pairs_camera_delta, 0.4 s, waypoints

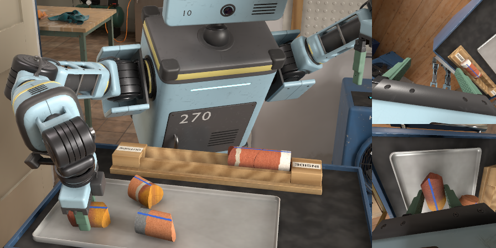R -194 174 1044, 1 69 72, 6 -72 69, 49. L 424 -105 1153, 0 91 41, -95 13 -29, 110. Base. Camera 614, 0 -92 -40

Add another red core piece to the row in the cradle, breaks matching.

R: position x=+1 y=-19 z=-8 grip=-10 | L: position x=+0 y=+0 z=+0
